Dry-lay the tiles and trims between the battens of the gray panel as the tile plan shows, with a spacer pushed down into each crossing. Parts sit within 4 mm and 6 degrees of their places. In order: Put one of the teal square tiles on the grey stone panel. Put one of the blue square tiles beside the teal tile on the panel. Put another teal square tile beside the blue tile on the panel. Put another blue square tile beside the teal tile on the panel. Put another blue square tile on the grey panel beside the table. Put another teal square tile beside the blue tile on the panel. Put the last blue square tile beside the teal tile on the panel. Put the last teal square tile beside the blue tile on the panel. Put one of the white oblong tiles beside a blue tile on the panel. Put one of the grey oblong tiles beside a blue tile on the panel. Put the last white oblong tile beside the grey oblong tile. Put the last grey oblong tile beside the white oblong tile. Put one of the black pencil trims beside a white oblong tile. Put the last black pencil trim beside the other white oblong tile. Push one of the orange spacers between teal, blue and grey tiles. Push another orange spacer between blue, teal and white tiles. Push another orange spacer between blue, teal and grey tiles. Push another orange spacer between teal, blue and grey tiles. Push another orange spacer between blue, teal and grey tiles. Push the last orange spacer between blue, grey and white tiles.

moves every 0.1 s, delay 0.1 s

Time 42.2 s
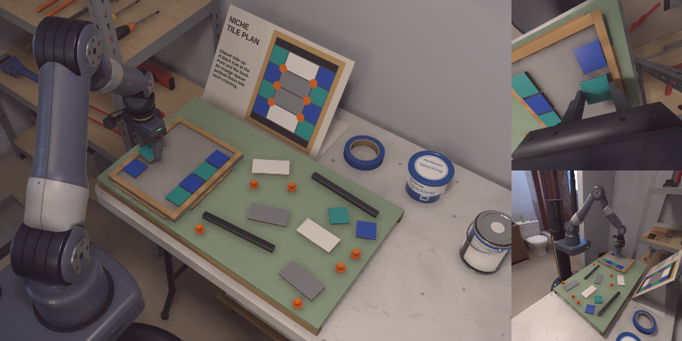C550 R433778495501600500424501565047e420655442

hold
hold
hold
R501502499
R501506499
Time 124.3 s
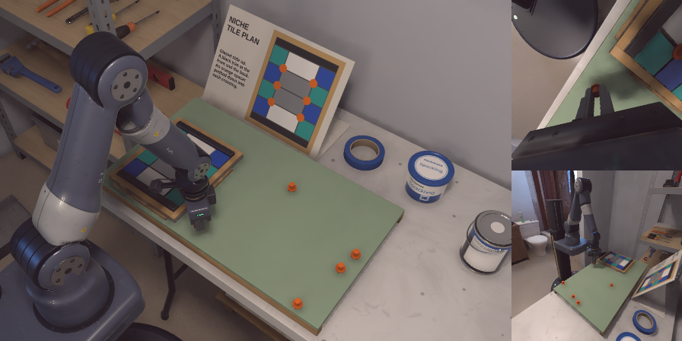C550 R467781438500600501473499596012e444646416

R480479526500488500500
R475484534500485500500
R472490538500484500500
R471493539500484501500
R471496540501484501500
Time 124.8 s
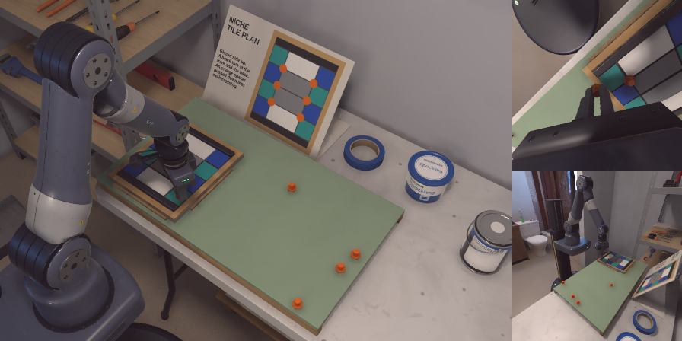C550 R455772455501600500449500586012e431642417

R471500539501484500500
R470503539500484500500
R471505539500484501500
R474509536501484501500
R477512532501485500500
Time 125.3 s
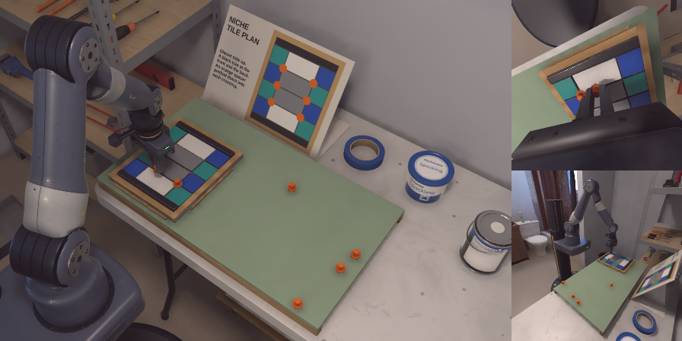C550 R438774479501600500423500564012e423647432

R482515523501488500500
R488515515501490501500
R495509507
R500502502500499500500
hold
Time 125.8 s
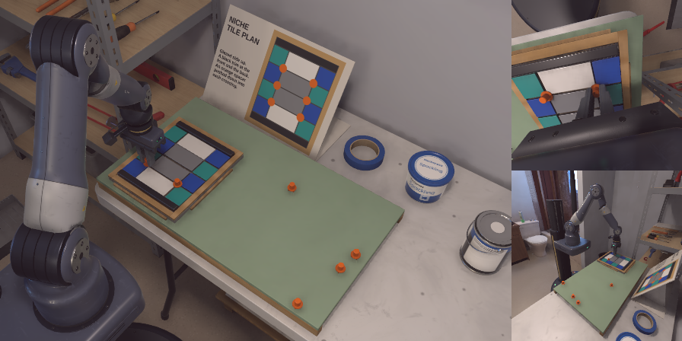C550 R432780487500600501415499553012e421652439

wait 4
R500499498
hold
hold
R501500499
hold
hold
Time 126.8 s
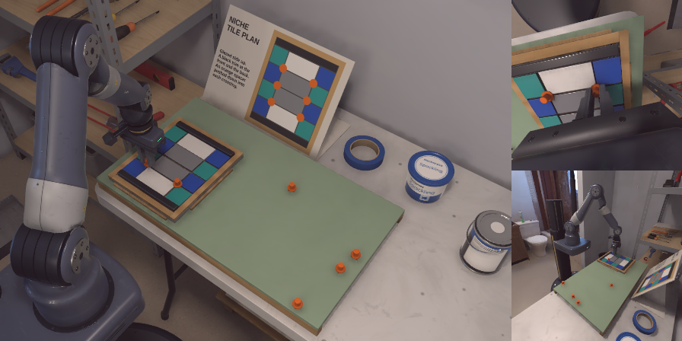C550 R432780486500600501415500553012e421652439

R500501499500501500500
R500503499500502500500
R500504499
R500504499
R500504499
R500506499
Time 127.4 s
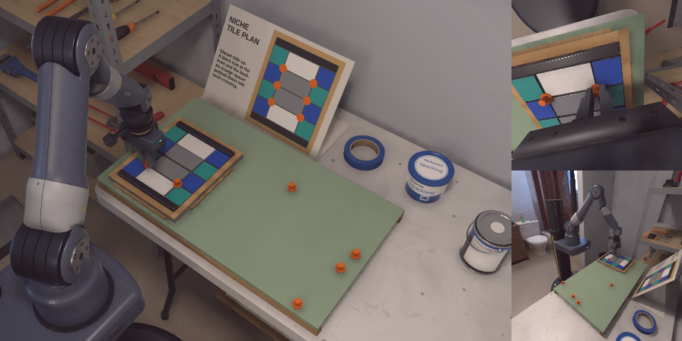C550 R432781486500600501416500554012e421653440

R500505499
R500499499
hold
hold
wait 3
R500500499500500500510
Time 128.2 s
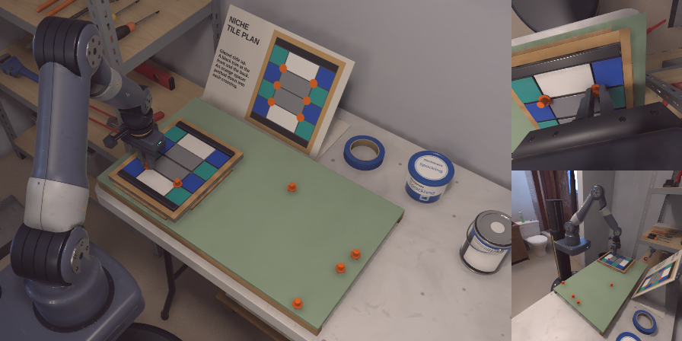C550 R432782486500600500416500554012e421654441

R500500499500500500509
hold
hold
R501499499
R501492499
R501482500
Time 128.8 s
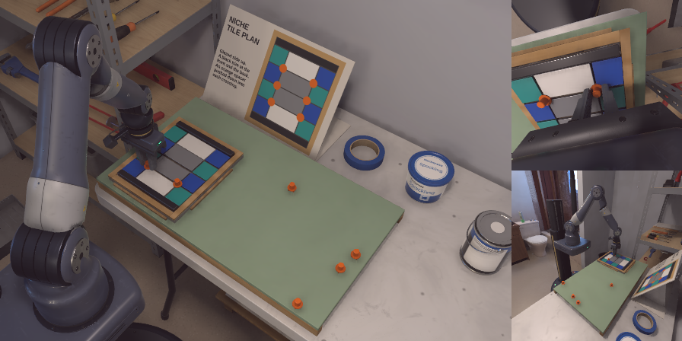C550 R432782486500600500416500554021e421654441

R511477497501501500500
R524478494501503500500
R538483491500506500500
R547487490500507500500
R551491489500507500500
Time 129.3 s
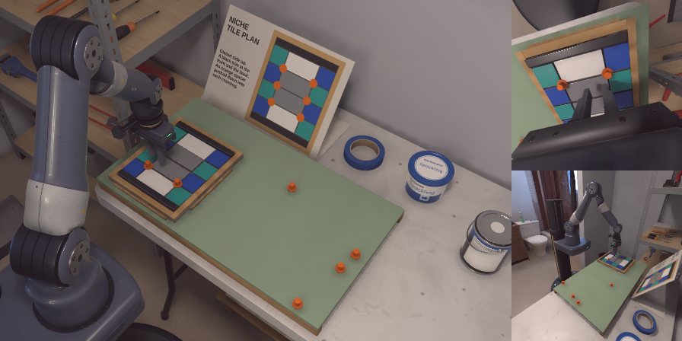C550 R442772484500600501419500558021e424649433

R553493489500507500500
R553496489499507500500
R553497489499507500500
R553499489500507499500
R552501488500508499500
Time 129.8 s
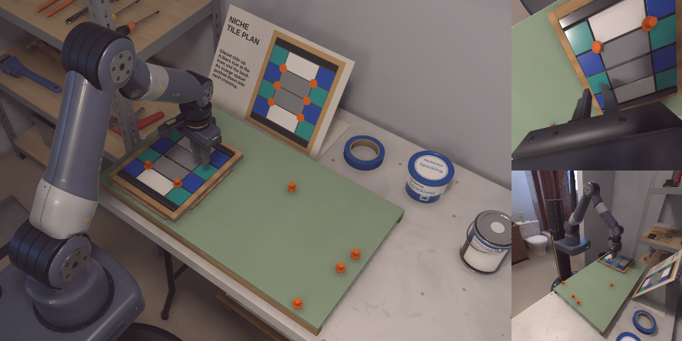C550 R474769478499600501428499570021e441652429

R553502488500508499500
R553503489500507499500
R552505489500507500500
R552507489500508500500
R550510489500508499500
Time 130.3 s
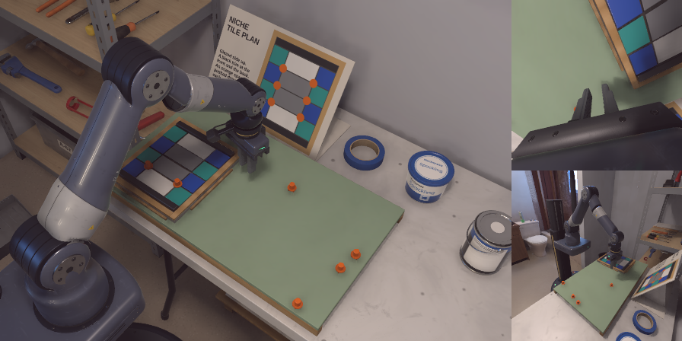C550 R500771473500600501438499578021e454658428

R545513490500507499500
R536516491500506499500
R526517493500504499500
R513510497500502500500
R504503499500501500500
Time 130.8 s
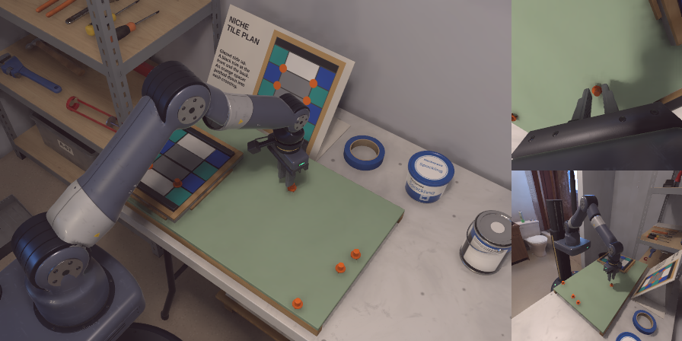C550 R522778468500600500448500585021e467671428

hold
hold
hold
hold
R498499500
hold
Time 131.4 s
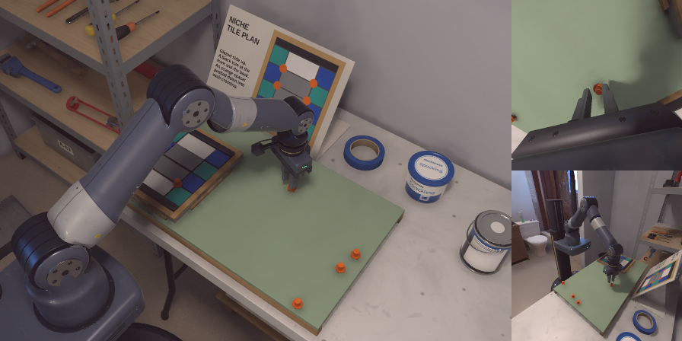C550 R524779468500600500448500586021e468672428

hold
hold
R504502502
R509507504
R507512503
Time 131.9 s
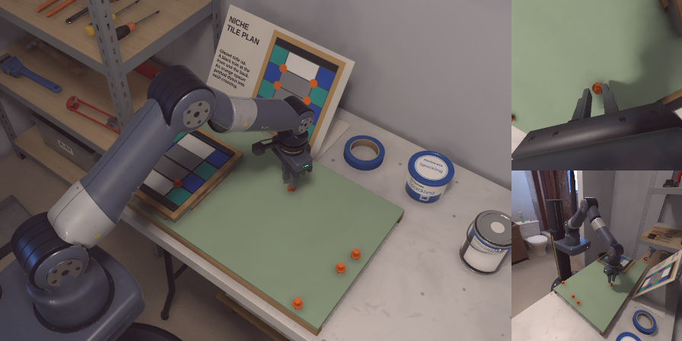C550 R525780469500600500448500586021e469672428

R501513501
R499510500
R499506499
R500502499
hold
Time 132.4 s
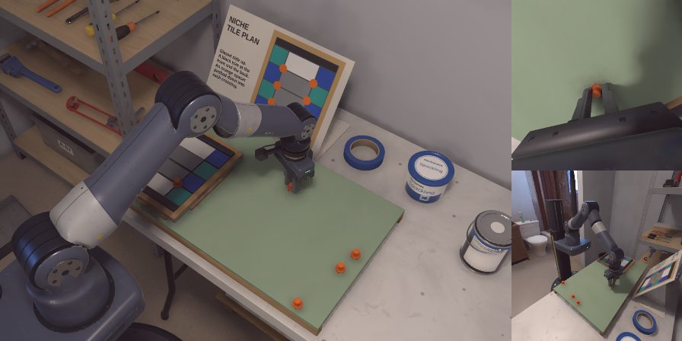C550 R526786469500600500448500586021e471677430

R500499499500500500486
hold
R499500500
hold
hold
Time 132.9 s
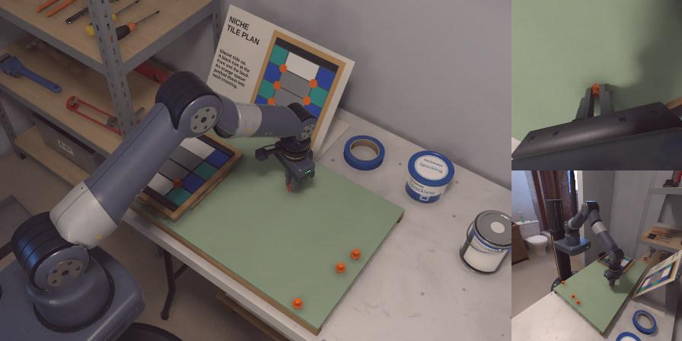C550 R526786469500600500448500586013e471677430

hold
R500490499
R498480499
R488474501501498499500
R476476504500495500500
R464479506500492500500
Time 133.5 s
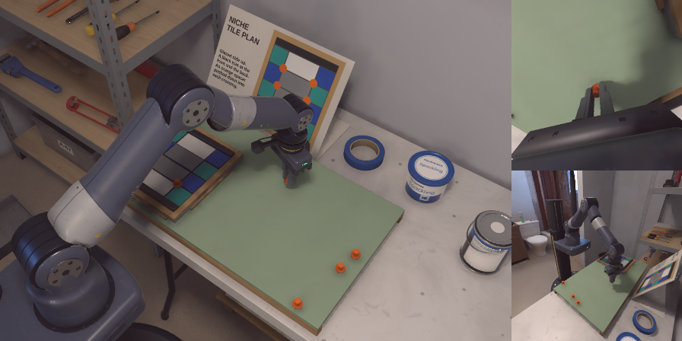C550 R522778470501600501446500584013e468672429

R455484507500490500500
R449489508500490500500
R448493508500490501500
R447496508500490501500
R447499508500490500500
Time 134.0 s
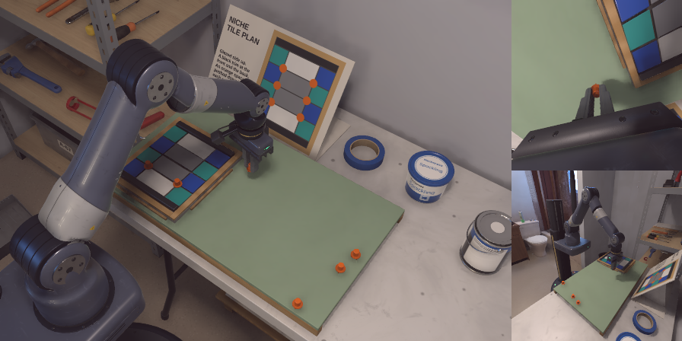C550 R496771474501600501432500573013e453659429

R448502508500490500500
R449504508500490501500
R452508508500490501500
R456512507500490501500
R466514505501492500500
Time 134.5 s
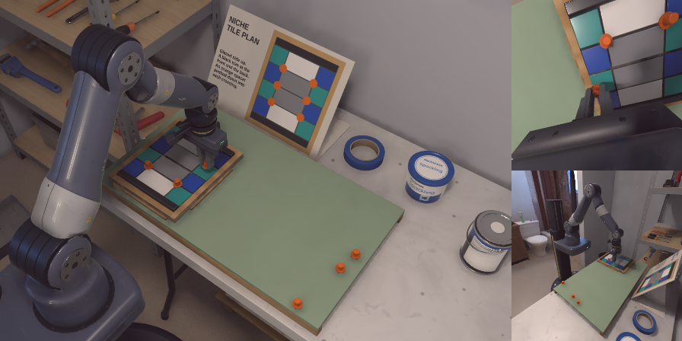C550 R469774479501600500419500559013e440653432

R478515503501494500500
R489510501
R496503500
hold
hold
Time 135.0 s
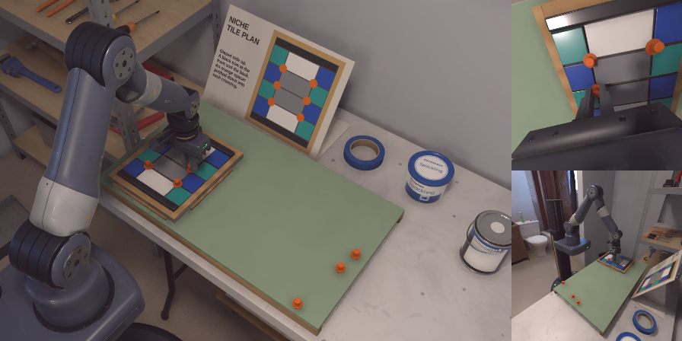C550 R460780481500600501415500553013e436654436

hold
hold
R501499499
hold
R501500499
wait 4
R499501499500501500500
R499503499500502500500
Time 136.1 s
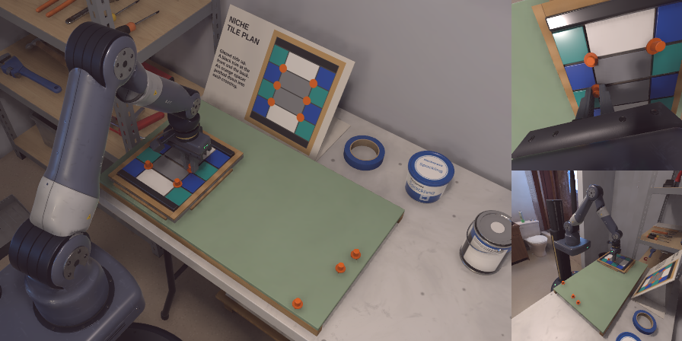C550 R461780481500600501415500553013e436654436

R500504499
R500504499
R500504499
R500504499
R500505499
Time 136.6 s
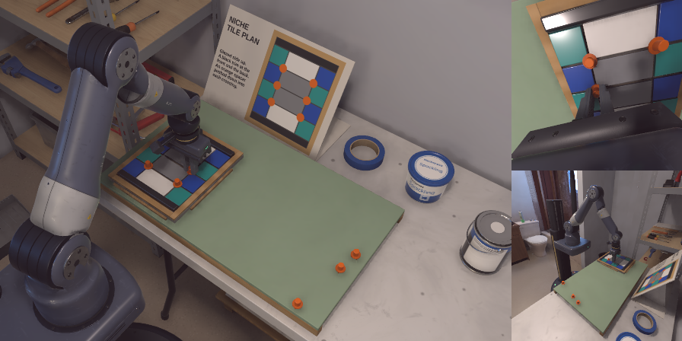C550 R460782481500600501416500554013e437656437

R500499499
hold
hold
hold
hold
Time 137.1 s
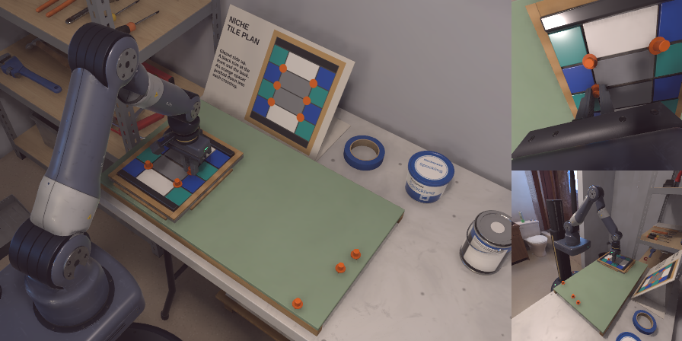C550 R460782481500600501416500554013e437656437

hold
R500500499500500500510
R500500499500500500509
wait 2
R500495499
R500486499
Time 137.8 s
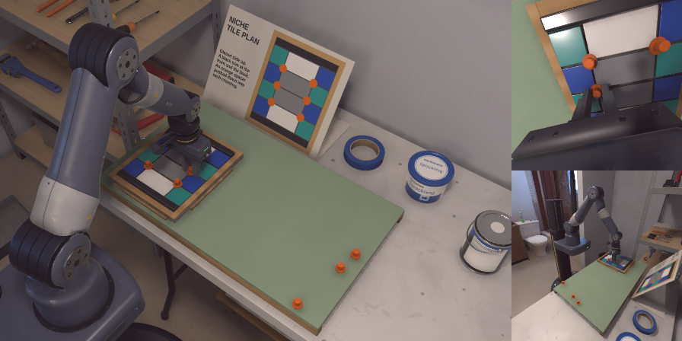C550 R460782481500600501416500554022e437656437

R503480495
R510479485500499500500
R517482473
R523486463500499500500
R527489457500499500500
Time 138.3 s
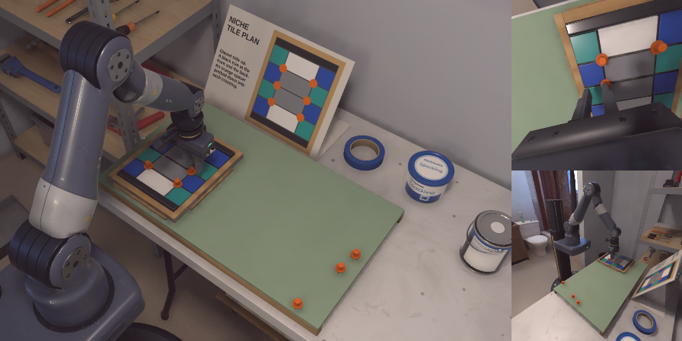C550 R464773474500600501415500553022e436650429

R529492456500499500500
R529494455500498500500
R529496455
R529497456499499499500
R529498455499499499500
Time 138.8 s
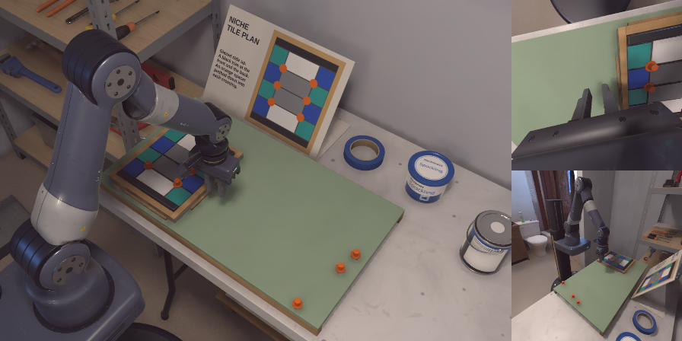C550 R480769451500600502414499551022e442645415

R529499455499498500500
R530500455
R529501455
R529502456500499499500
R529503456500498499500
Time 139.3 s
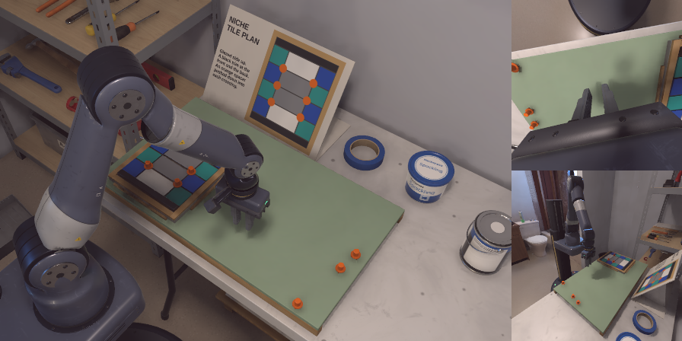C550 R496769426500600501413500549022e450644403

R529504455
R529505456499499500500
R529507455499498500500
R528510457
R526512460499499499500
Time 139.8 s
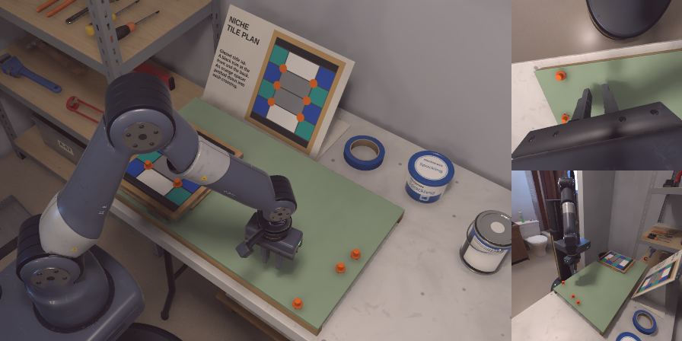C550 R512772402500600501412500547022e460648392

R523513465499499499500
R517515473
R511514483500499500500
R505507493
hold
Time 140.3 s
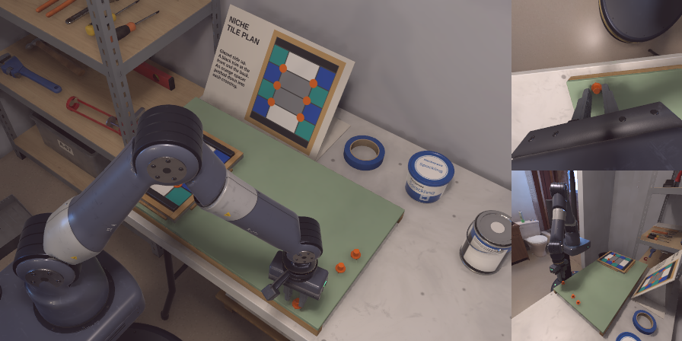C550 R523779385500600501411500545022e470656384

R499499500
hold
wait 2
R499500501
hold
hold
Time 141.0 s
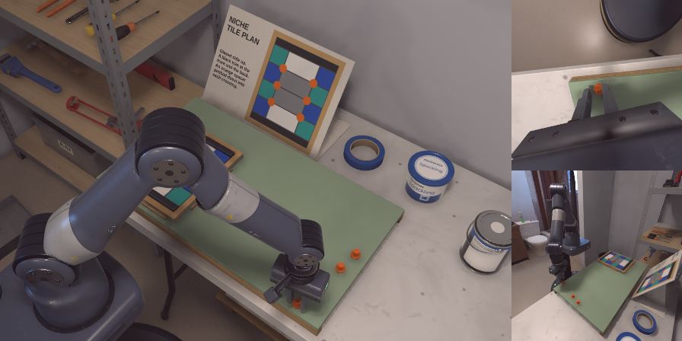C550 R523780385500600501411500545022e470656384

hold
R501503505500499500500
R503507509
R502511507
R501512503
R499510500
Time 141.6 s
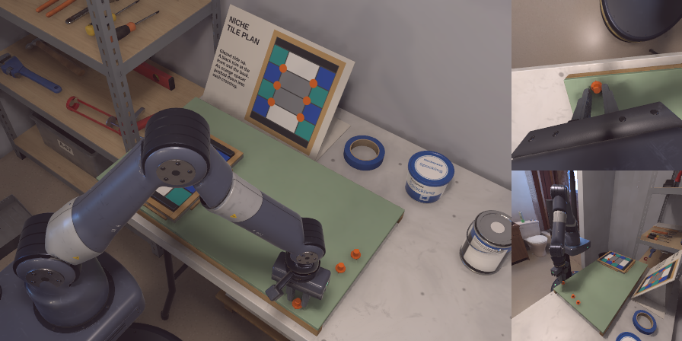C550 R524783387500600500410500544022e472658386

R499507500500499499500
hold
R500500500500500500500
hold
R499500500500500500485
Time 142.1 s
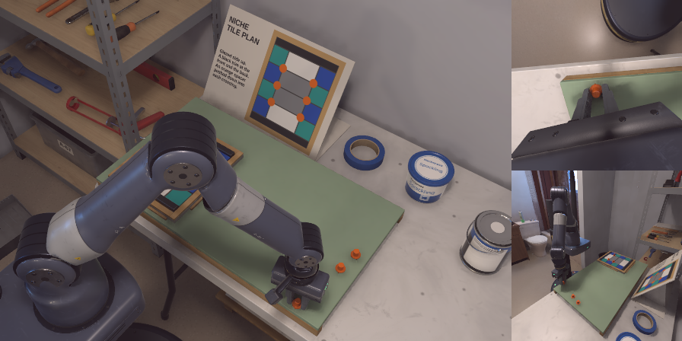C550 R524786388501600500410501543022e474660386

hold
hold
hold
hold
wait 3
R500490499
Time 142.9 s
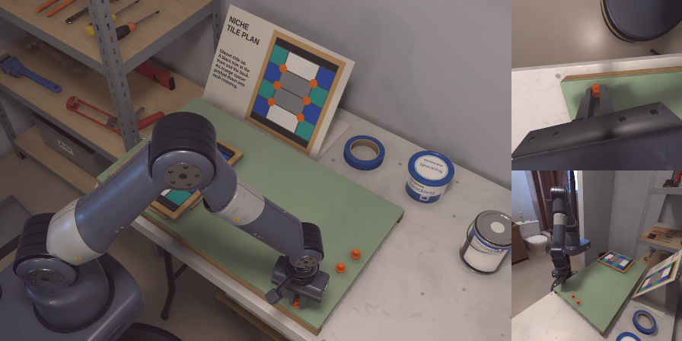C550 R524786388501600500410501543013e474660386

R499480501
R492477510500501500500
R483480521
R475484532
R471487538500501500500
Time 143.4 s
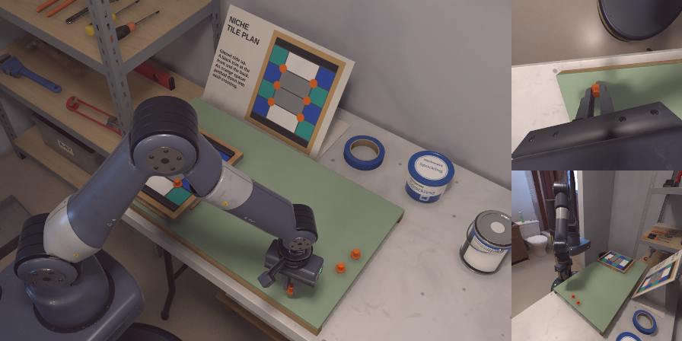C550 R519777394501600500410501544013e468654388

R469490540
R467492541
R467494542501501501500
R467495542
R468496541500501500500
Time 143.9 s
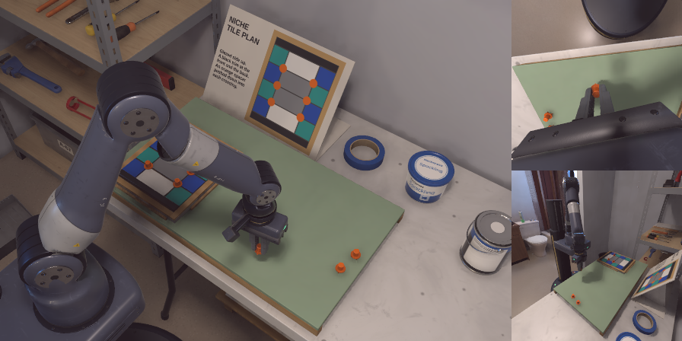C550 R502772416501600500411501546013e456647399

R468497541500502500500
R468498541
R468498541
R467498542501501500500
R468499541
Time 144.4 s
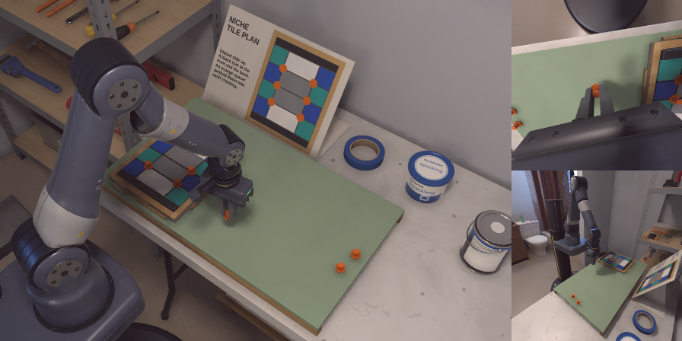C550 R484771439501600500412501548013e446644410

R468500541501501501500
R468501541501501501500
R468502541
R467502542500501500500
R468503541
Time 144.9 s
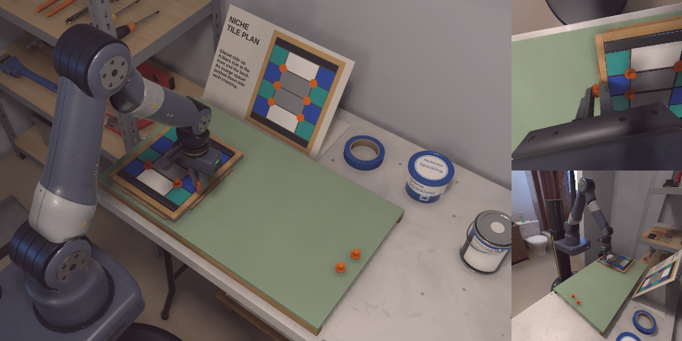C550 R466772462501600500413501549013e437645421

R468504541501501501500
R468505541501502501500
R468506541
R470508539
R473510535501501500500
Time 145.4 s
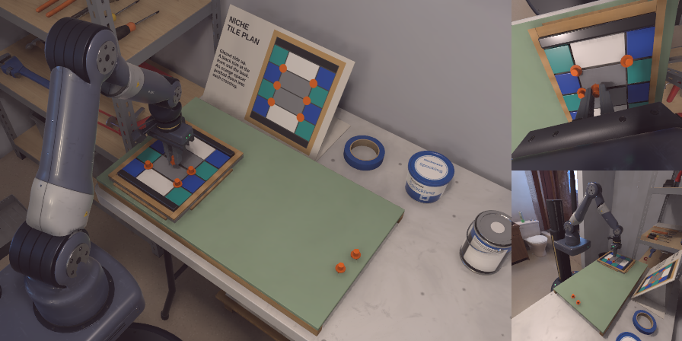C550 R449774485501600500414501551013e429651434

R479511527
R485511519
R492507510
hold
hold
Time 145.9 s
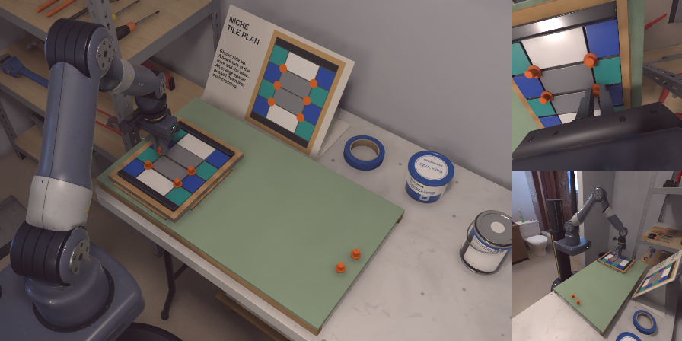C550 R440780497501600501415500552013e424657444

hold
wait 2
R501499498
hold
R501499498
hold
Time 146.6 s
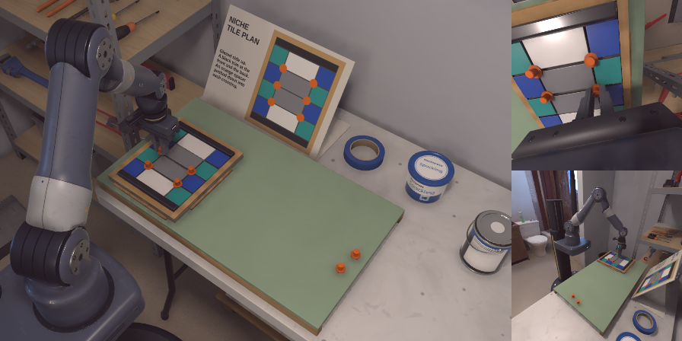C550 R440779496501600501415500552013e424657444

hold
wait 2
R500501500
R500503500
R500504499
R500504499
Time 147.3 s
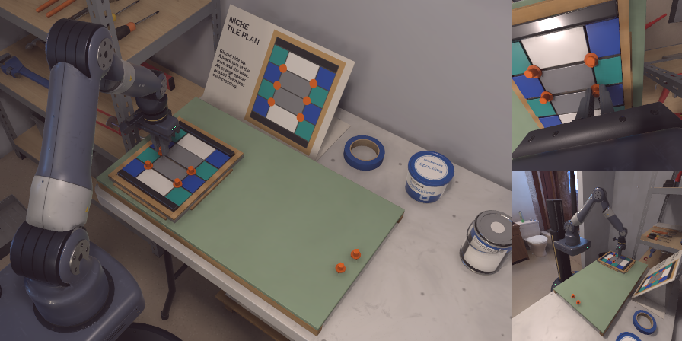C550 R440780496501600501415500552013e425658444

R500505499
R500505499
R501504499
R501504499
R500499499
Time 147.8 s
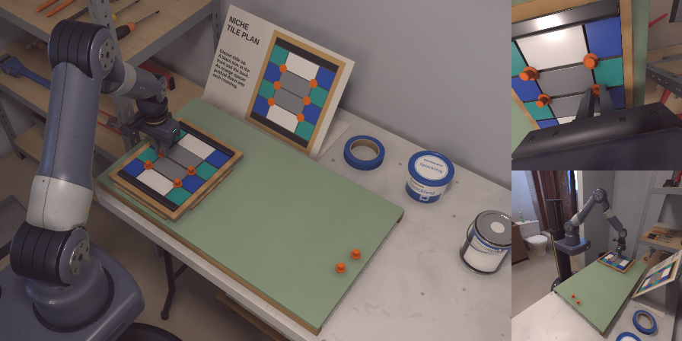C550 R440782496501600501415500552013e425659445

hold
hold
hold
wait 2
R501499499500500500510
R501499499500500500509
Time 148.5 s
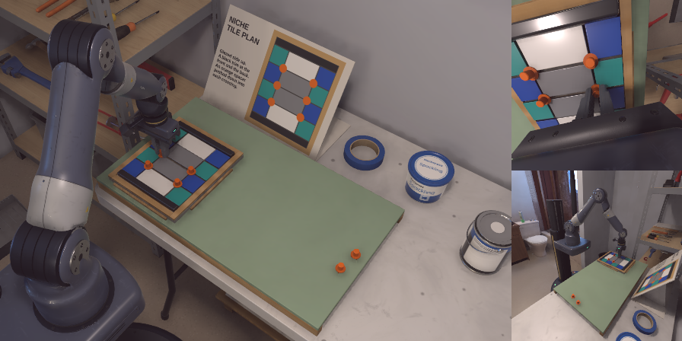C550 R440782496501600501415500552013e425659445

hold
hold
R500497499
R500489499
R502481497
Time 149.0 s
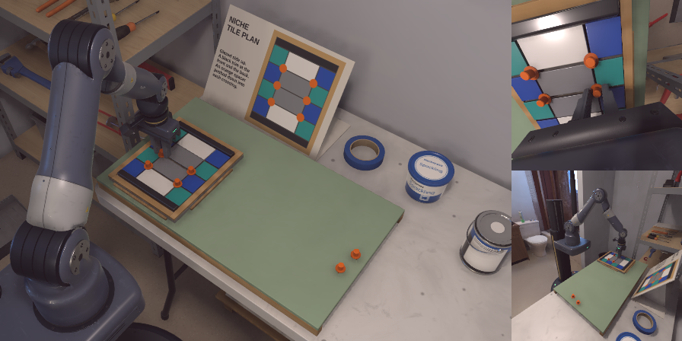C550 R440782496501600501415500552022e425659445

R512480489
R524482480
R533486472500499501500
R538489468
R541492466500499500500
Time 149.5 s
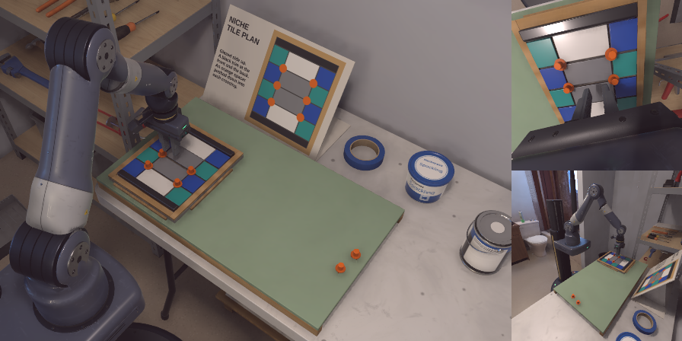C550 R450773489500600501414500551022e428652436

R542494465
R542495465500499499500
R541496465499498499500
R541497465
R541498465500499500500
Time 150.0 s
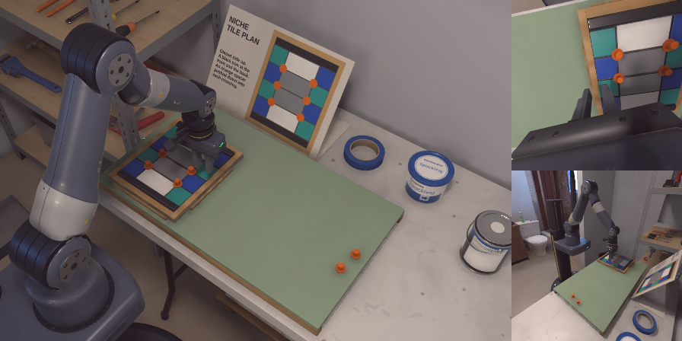C550 R472770470500600501413500549022e439648425

R542498465500499500500
R542499466
R541500466500499499500
R541500465500498499500
R542501465
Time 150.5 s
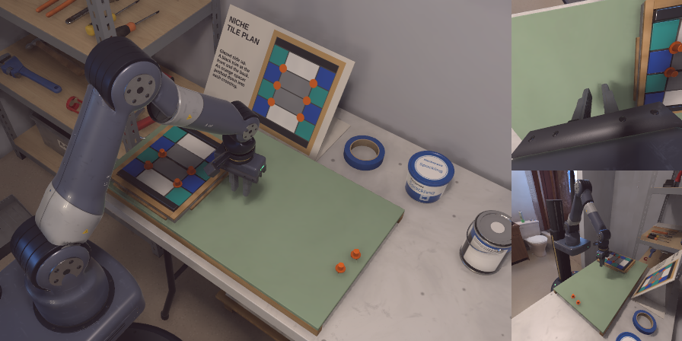C550 R495769451500600501412499548022e450649416

R542502465499499500500
R541502466499499500500
R541503466500499499500
R541504465500499499500
R540505466
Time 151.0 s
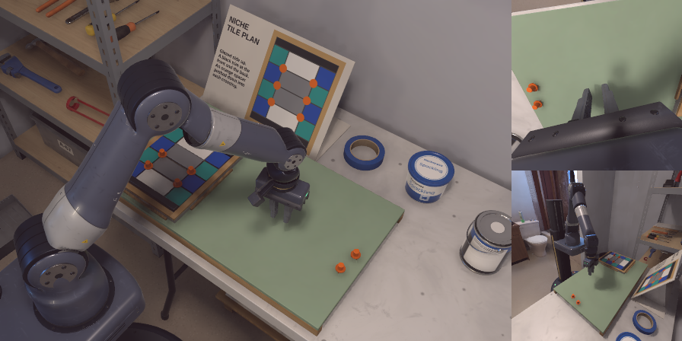C550 R519770432500600501411500545022e463654407

R540506466499498500500
R541508466
R539510468500499499500
R534512471500499499500
R526513477500499499500
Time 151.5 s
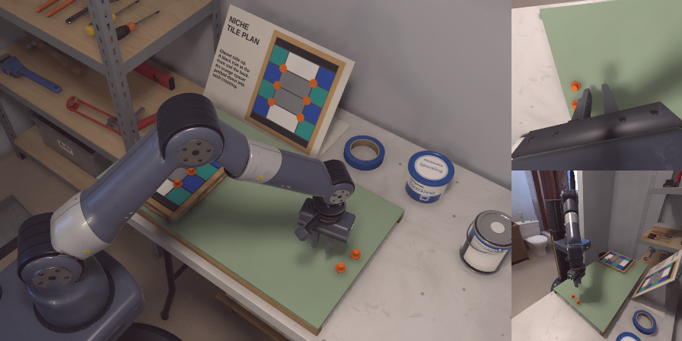C550 R541774414500600500410500543022e476665399

R518513484
R508507492
hold
hold
hold
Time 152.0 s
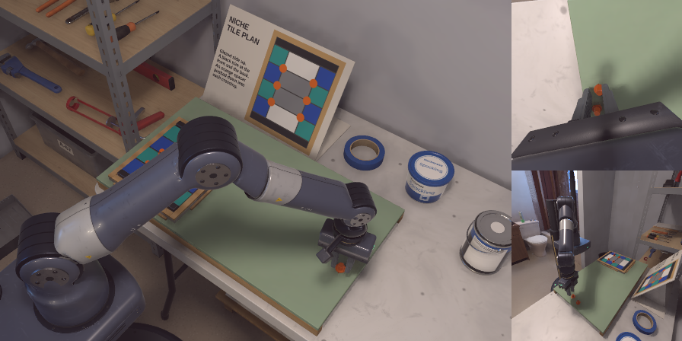C550 R550779406500600501409500542022e482672396

hold
hold
R499500501
R498500501
R498499501
hold
